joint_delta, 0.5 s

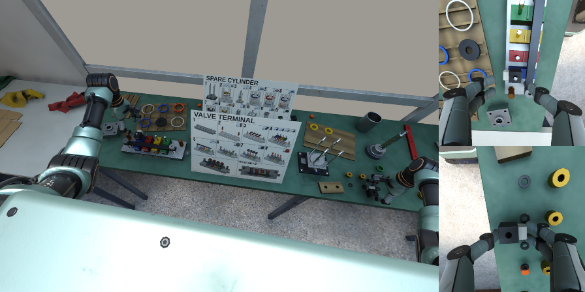R joints 19 41 48 39 -75 -27, 441 -603 35, 0 -1 -100, 100 1 0, 39, tips 0 -27 144, 12 30 147, -12 29 146. L joints 27 31 69 29 -99 -9, 531 473 146, 0 -1 -100, -100 -2 0, 53, tips 0 36 145, 12 -34 146, -12 -35 146. Torso joints 893. Base. Camera 123 9 788, 50 9 -86, 17 -99 0

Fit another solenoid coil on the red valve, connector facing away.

R278565882580414858485t500511497i500487497m500488497 L501499498498500499501t500500500i500500500m500500500 B500500500
